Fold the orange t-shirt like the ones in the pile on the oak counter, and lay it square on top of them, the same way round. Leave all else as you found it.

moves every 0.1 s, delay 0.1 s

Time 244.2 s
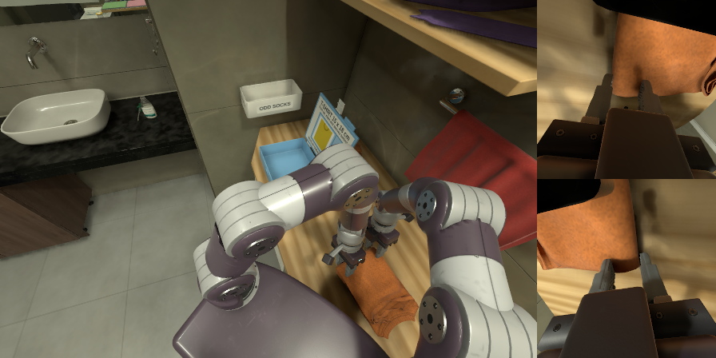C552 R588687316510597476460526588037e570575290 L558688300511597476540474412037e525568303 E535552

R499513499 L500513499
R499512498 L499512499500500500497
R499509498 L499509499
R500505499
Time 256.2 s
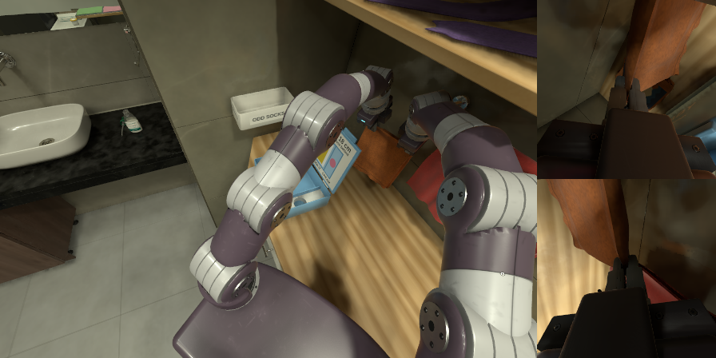C552 R607618369540585533566448554007e567558281 L586619395540586532433552446007e516559322 E535552

B528541476
B522533481
B514522487
B506510494
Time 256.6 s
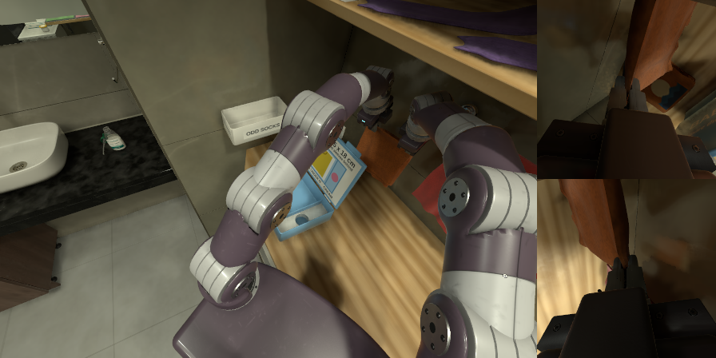C552 R607618368540585533566448554007e567558280 L586619394540586532433552446007e516559322 E535552

B503506497
B505512494
B510522490
B514531487
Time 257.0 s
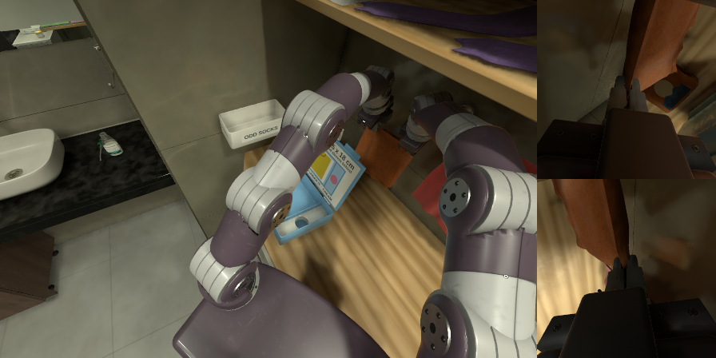C552 R606617370540585534566448553007e565558285 L585618395540586533433552447007e514558326 E535552

B517539483
B520547480
B523553477
L499498498 B525557474
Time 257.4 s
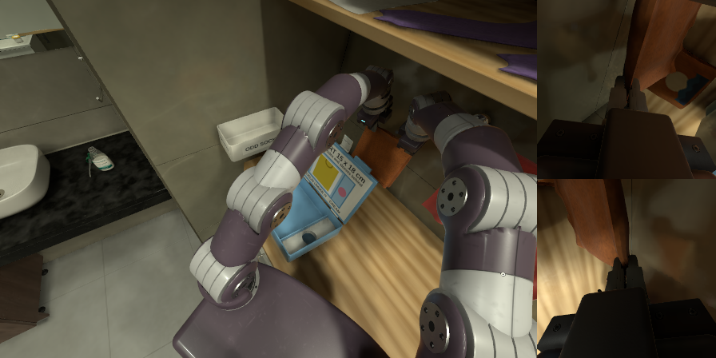C552 R606618369540585533566448554007e567558282 L585619395540586532433552446007e516559323 E535552

B527560473
B528562473
B528562473
B528562473
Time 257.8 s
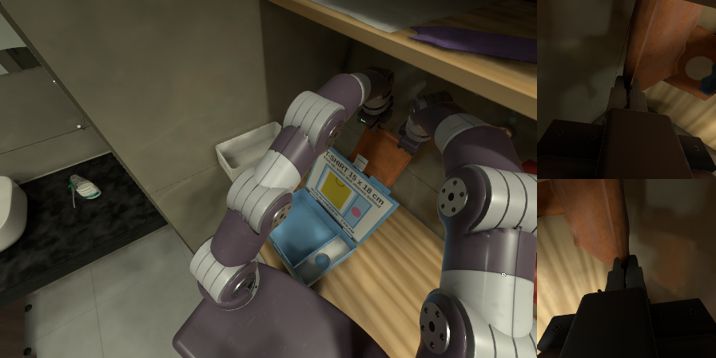C552 R607618369540585533566448554007e568558281 L586619395540586532433552446007e517559322 E535552

B527560473
B525555475
B522550478
B519544481
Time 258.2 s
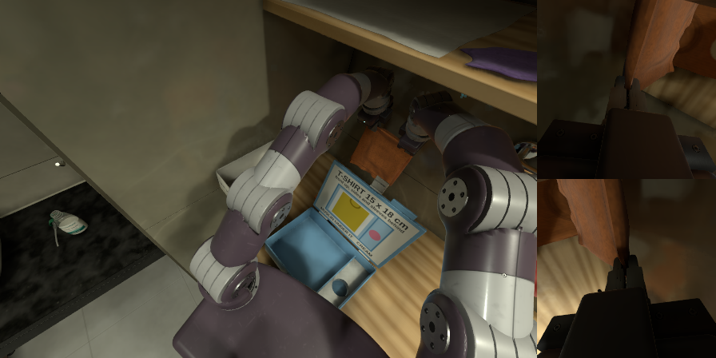C552 R607617369540585533566448554007e568558281 L586619394541586532433552446007e517559322 E535552

B516537484
B512528487
B508519491
B504510496
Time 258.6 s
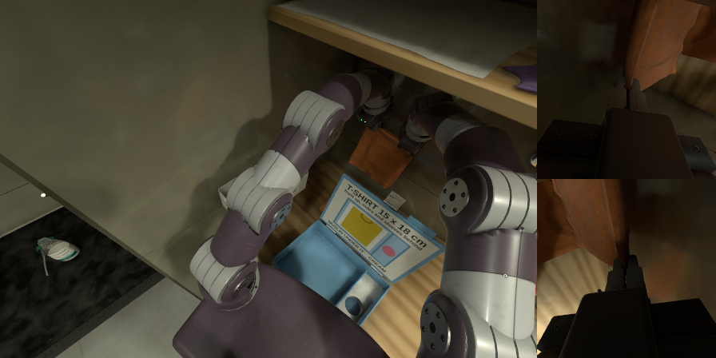C552 R607618368540585533566448554007e567558281 L586619394540586532433552446007e516559323 E535552

hold
hold
hold
hold
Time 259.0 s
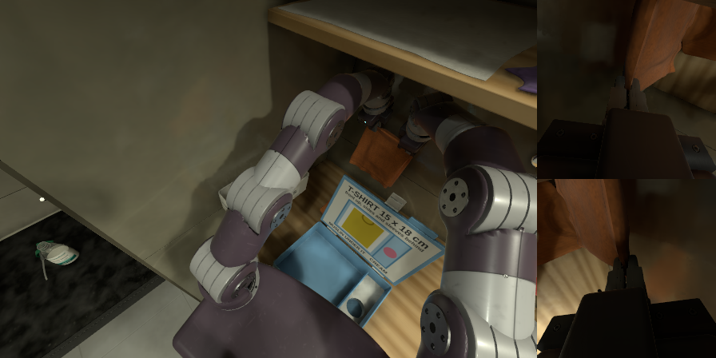C552 R607617369540585533566448554007e566558283 L586619394540586532433552446007e515559325 E535552

hold
hold
hold
hold
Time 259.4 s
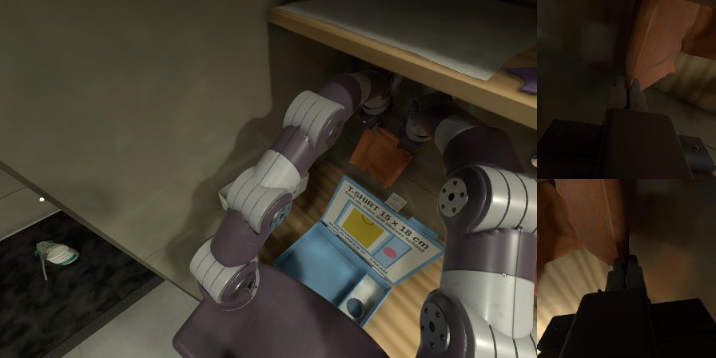C552 R607618369540585533566448554007e566558283 L586619394540586532433552446007e515559325 E535552

R500499498
hold
hold
hold
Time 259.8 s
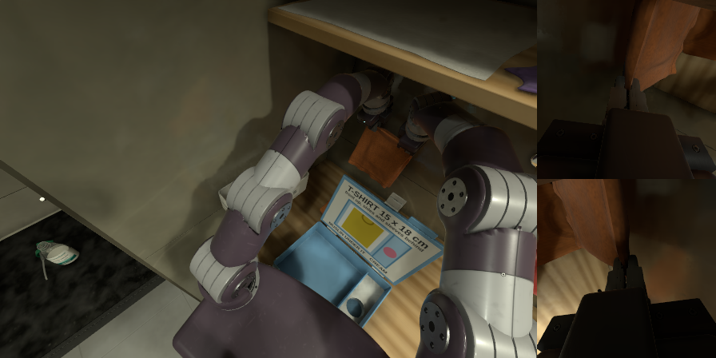C552 R606617369540585533566448554007e566558284 L586619395540586532433552446007e515559325 E535552

hold
hold
hold
hold
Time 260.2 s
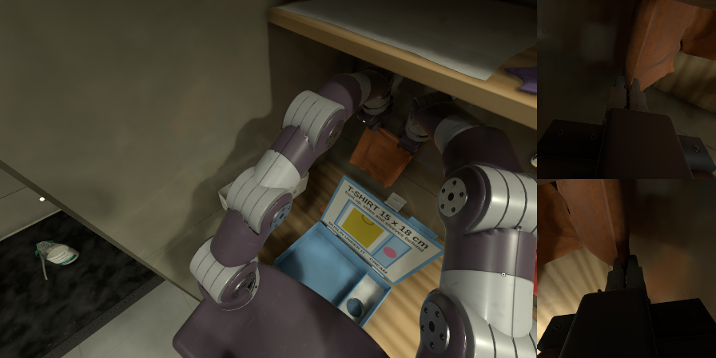C552 R606617369540585533566448554007e566558284 L586619395540586532433552446007e515559325 E535552

hold
hold
hold
hold
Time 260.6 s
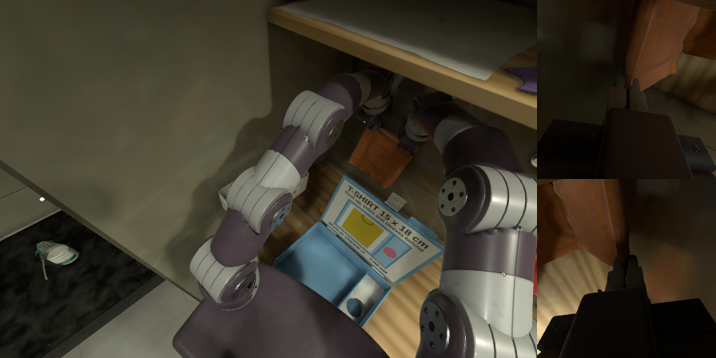C552 R606617369540585533566448554007e566558284 L586619395540586532433552446007e515559325 E535552

hold
hold
hold
hold
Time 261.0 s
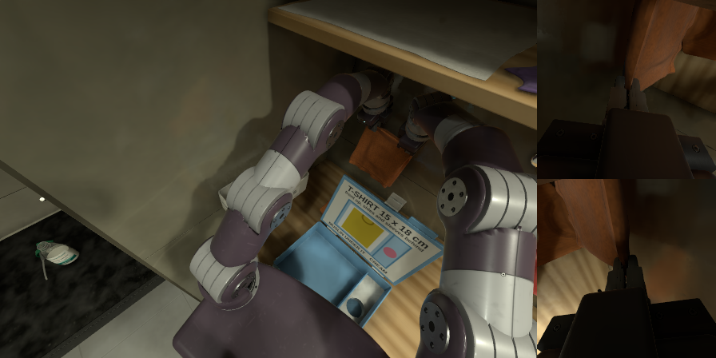C552 R606617369540585533566448554007e566558284 L586619395540586532433552446007e515559325 E535552

hold
R502503497 L502503499
R505509495 L504508498
R510515494 L508515497500499500500
R512520495500499500500 L510521496
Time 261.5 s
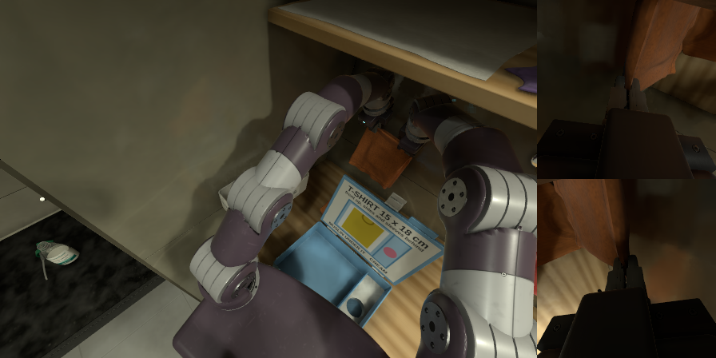C552 R607619369540585533566448554007e567559284 L587620394540586532433552446007e516560325 E535552

R512523495 L510524496500498500500
R510524495500499500500 L509524497
R509524496500499500500 L507524498
R507524497 L506524498501499500500
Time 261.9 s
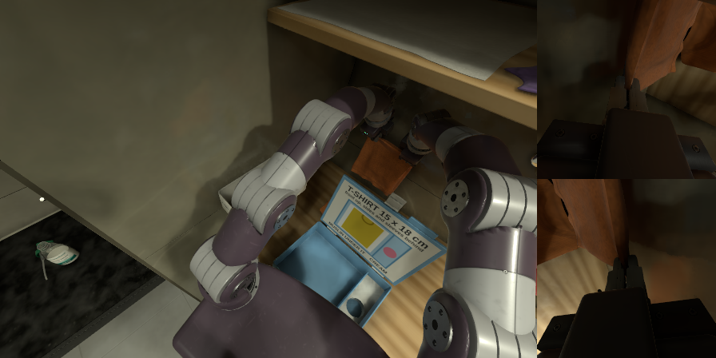C552 R612629368539586534566448555007e569561284 L591630393539586533434551445007e520564326 E535552

R506525497499499500500 L505525498
R506524497 L504524498
R504520497 L503520499500499499500
R502513497 L502513499
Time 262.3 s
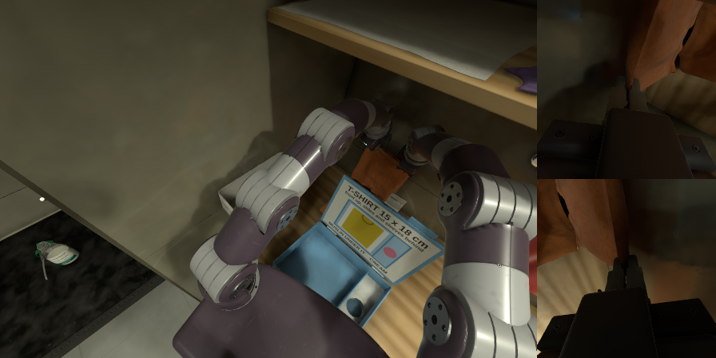C552 R615640368539586533565449556007e572566287 L593641393539586533434551444007e523569327 E535552

R501506497 L499506499
hold
hold
L499500499
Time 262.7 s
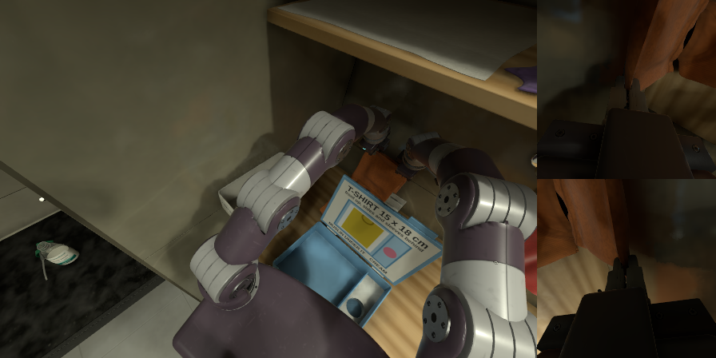C552 R616643368539586534565449556007e572567287 L594645393539586533435552444007e523571328 E535552

hold
hold
L499499500
hold
hold
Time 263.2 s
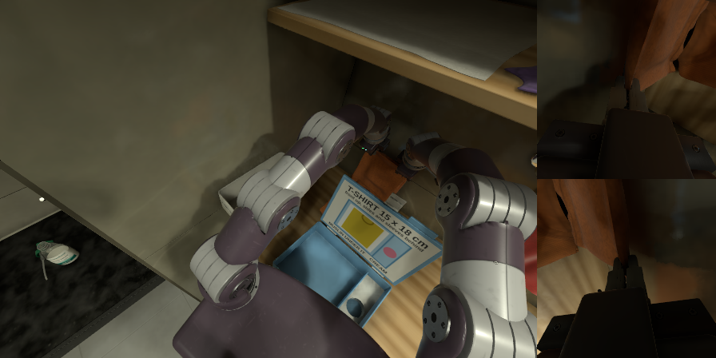C552 R616643368539586534565449556007e572567287 L594645393539586533435552444007e524571328 E535552

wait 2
R499500497 L498499499
R497501495500499501500 L496500497499500501500
R494502492499499503500 L493502494498500502500
R490504488498499505500 L489505490496500504500
R486505486497499507500 L486507487494500505500
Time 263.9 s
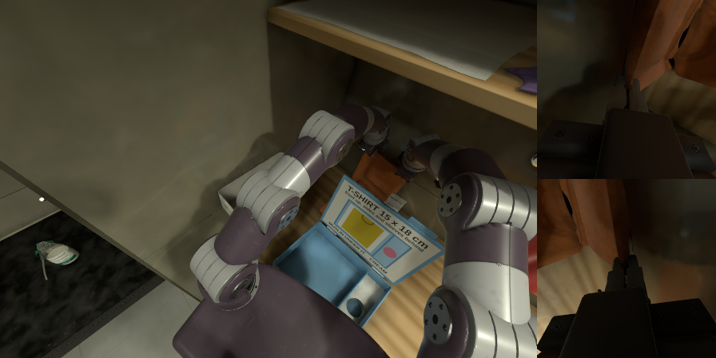C552 R614644366536587534566451557007e572566287 L592646391538587531434549443007e523570328 E535552

R485507484496499508500 L485507486494501505500
R486508484496499508500 L485508487494501505500
R486509485496499508500 L484509487493500505500
R486509485496499508500 L484510486493500506500
